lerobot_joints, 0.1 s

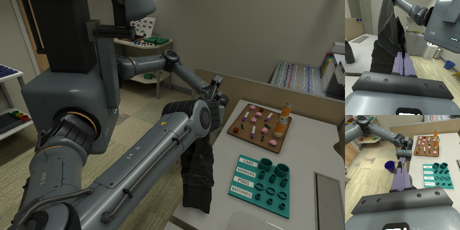R joints 133 65 -112 129 -25 24 -74, 425 -73 1228, 23 85 -48, 97 -25 1, 2. L joints 90 44 -111 91 10 78 -101, 435 63 1079, -58 -81 -3, -81 59 0, 6. Torso joints 374. Base. Camera 292 -636 1581, 3 83 -56, 100 -1 4
{"right_j1.pos": 133.2, "right_j2.pos": 65.0, "right_j3.pos": -111.7, "right_j4.pos": 129.1, "right_j5.pos": -25.0, "right_j6.pos": 24.0, "right_j7.pos": -74.1, "right_grip.pos": 2, "left_j1.pos": 89.8, "left_j2.pos": 44.2, "left_j3.pos": -111.2, "left_j4.pos": 91.4, "left_j5.pos": 10.1, "left_j6.pos": 78.4, "left_j7.pos": -101.0, "left_grip.pos": 7, "t1.pos": 374.1, "forward.pos": 0.0, "left.pos": 0.0, "turn_left.pos": 0.0}

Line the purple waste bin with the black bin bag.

{"right_j1.pos": 133.1, "right_j2.pos": 65.0, "right_j3.pos": -111.7, "right_j4.pos": 129.3, "right_j5.pos": -24.9, "right_j6.pos": 23.9, "right_j7.pos": -74.0, "right_grip.pos": 0, "left_j1.pos": 89.9, "left_j2.pos": 44.4, "left_j3.pos": -111.4, "left_j4.pos": 91.7, "left_j5.pos": 10.0, "left_j6.pos": 78.4, "left_j7.pos": -101.1, "left_grip.pos": 0, "t1.pos": 374.1, "forward.pos": -6.3, "left.pos": 6.3, "turn_left.pos": -0.3}
